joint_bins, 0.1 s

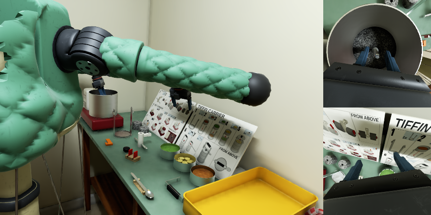R joints 49 77 -58 125 -125 77 67, 667 -464 1096, 40 -13 -91, -31 -95 0, 90. L joints 70 43 -79 102 -100 71 -16, 800 110 1054, 10 -33 -94, -96 -29 0, 46. Torso joints 849. Base. Camera -616 -657 1442, 93 23 -27, 26 -96 7

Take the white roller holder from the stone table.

128 128 128 128 128 128 128 209 133 129 129 130 132 132 129 148 128 128 128 128
